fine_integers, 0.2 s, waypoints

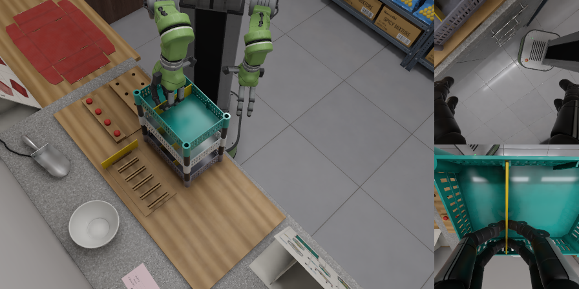R 580 -63 292, 17 -13 -98, 64 77 1, 0, tips 18 -6 146, 18 7 146, -18 6 146, -18 -7 145. L 388 167 131, 1 -7 -100, -99 -15 0, 126, tips 18 91 135, 18 -91 135, -18 -92 135, -18 91 135. Base. Camera 1185 105 1184, -48 0 -88, -12 99 6
58048,-6314,29153,9984,27651,-937,0,1846,-642,14564,1842,657,14624,-1842,569,14583,-1842,-723,14544,38838,16714,13144,23412,-20201,820,12610,1841,9150,13496,1842,-9142,13500,-1842,-9156,13516,-1842,9121,13515,0,0,0

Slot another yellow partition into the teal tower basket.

58053,-6321,29160,9980,27648,-951,66,1846,-918,14596,1842,860,14657,-1842,774,14621,-1842,-886,14600,38855,16721,13137,23418,-20205,806,12610,1841,9149,13499,1842,-9137,13526,-1842,-9097,13461,-1842,9119,13491,1,3,1
